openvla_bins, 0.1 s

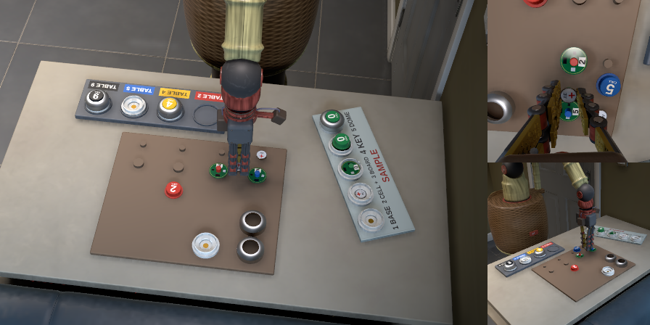R -11 0 1693, -2 59 81, -1 -81 59, 22. Base. Camera 1426, 2 -59 -80

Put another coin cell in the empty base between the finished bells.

120 119 127 128 118 115 32 128 128 128
